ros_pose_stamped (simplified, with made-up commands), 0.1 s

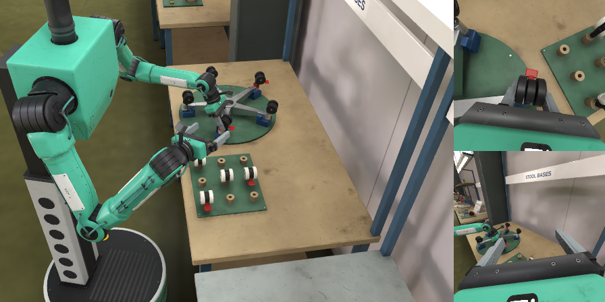R 519 -85 434, 44 90 -7, 89 -42 19, 110. L 500 394 89, 45 -14 -88, -30 -95 0, 45. Base. Camera 713 -1177 1329, -10 75 -66, 99 16 3
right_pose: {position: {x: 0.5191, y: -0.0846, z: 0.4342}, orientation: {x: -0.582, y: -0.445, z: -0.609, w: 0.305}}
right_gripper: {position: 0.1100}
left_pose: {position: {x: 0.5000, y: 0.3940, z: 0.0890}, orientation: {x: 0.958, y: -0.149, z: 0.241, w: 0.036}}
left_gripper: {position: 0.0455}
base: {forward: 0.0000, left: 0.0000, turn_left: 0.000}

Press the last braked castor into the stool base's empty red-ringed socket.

right_pose: {position: {x: 0.5191, y: -0.0850, z: 0.4337}, orientation: {x: -0.581, y: -0.444, z: -0.609, w: 0.305}}
left_pose: {position: {x: 0.4994, y: 0.3934, z: 0.0897}, orientation: {x: 0.958, y: -0.149, z: 0.242, w: 0.035}}
left_gripper: {position: 0.0303}
base: {forward: 0.0000, left: -0.0002, turn_left: 0.000}
